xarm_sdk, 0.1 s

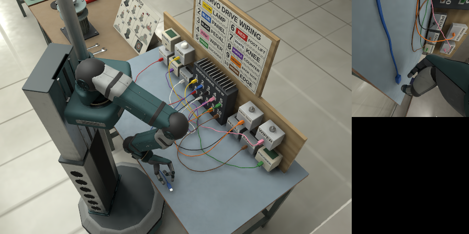R 339 -111 841, 41 -71 -57, 85 53 -5, 14, tips 15 26 124, 15 67 125, 6 43 74. Base. Camera 475 -710 2158, -10 59 -80, 99 17 0
arm.set_servo_cartesian([338.9, -111.4, 840.8, -174.9, 55.3, 126.1])
arm.set_gripper_position(128)
arm.move_thumb(15.3, 26.0, 124.1)
arm.move_index(15.2, 67.3, 125.5)
arm.move_middle(6.3, 43.4, 73.9)
base.move(0.0, 0.0, 0.0)

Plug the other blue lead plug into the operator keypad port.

arm.set_servo_cartesian([341.2, -113.0, 824.7, -174.9, 55.2, 126.1])
arm.set_gripper_position(127)
arm.move_thumb(15.2, 26.0, 124.9)
arm.move_index(15.0, 67.0, 125.4)
arm.move_middle(6.2, 43.5, 74.1)
base.move(0.1, 0.0, 0.0)
